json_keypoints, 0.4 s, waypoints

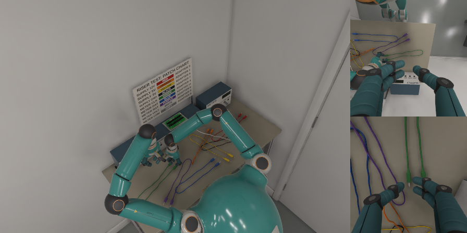R 474 10 908, 1 -2 -100, 98 20 1, 16, tips 0 -17 145, 12 16 146, -12 16 146. L 368 189 1222, 5 1 -100, -1 100 1, 16, tips 0 18 146, 12 -16 146, -12 -16 146. Base. Camera -308 472 2305, 57 -37 -74, -61 -79 -8
{"right": {"points": [472.8, 12.9, 1027.7, 456.5, 6.5, 907.6, 492.2, 13.8, 907.9], "thumb": [0.0, -17.3, 145.2], "index": [11.5, 16.1, 146.4], "middle": [-11.5, 16.4, 146.4]}, "left": {"points": [361.6, 188.1, 1341.6, 367.9, 207.1, 1221.9, 368.2, 170.8, 1221.6], "thumb": [0.0, 17.6, 145.5], "index": [11.5, -15.9, 146.5], "middle": [-11.5, -15.9, 146.5]}, "base": [0.0, 0.0, 0.000]}

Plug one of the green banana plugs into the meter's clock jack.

{"right": {"points": [470.1, 26.3, 1013.0, 451.0, 19.3, 892.9, 492.4, 27.8, 893.3], "thumb": [0.0, -20.3, 145.2], "index": [11.5, 19.1, 146.4], "middle": [-11.5, 19.4, 146.4]}, "left": {"points": [361.6, 188.5, 1341.3, 368.4, 207.3, 1221.6, 368.3, 171.0, 1221.4], "thumb": [0.0, 17.2, 145.1], "index": [11.5, -16.2, 146.6], "middle": [-11.5, -16.2, 146.6]}, "base": [0.2, -0.4, 0.000]}
